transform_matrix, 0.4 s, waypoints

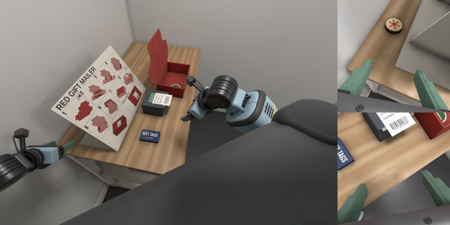R 447 -271 155, 49 9 -87, 51 -83 20, 89. L 554 247 87, 65 -29 -70, -41 -91 0, 70. Base. Head -25 52. Camera 144 -32 615, 56 -26 -79, -42 -91 0
right matrix: 0.705 0.513 0.490 0.447 0.543 -0.835 0.092 -0.271 0.456 0.201 -0.867 0.155; gripper: 0.089
left matrix: 0.636 -0.412 0.652 0.554 -0.290 -0.911 -0.292 0.247 0.715 -0.004 -0.699 0.087; gripper: 0.070
base: 0.000 0.000 0.000
head: -0.438 0.906

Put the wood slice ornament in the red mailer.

right matrix: 0.705 0.513 0.490 0.447 0.543 -0.835 0.093 -0.271 0.457 0.201 -0.867 0.154
left matrix: 0.597 -0.366 0.713 0.686 -0.243 -0.930 -0.275 0.199 0.764 -0.009 -0.645 0.035
head: -0.436 0.906
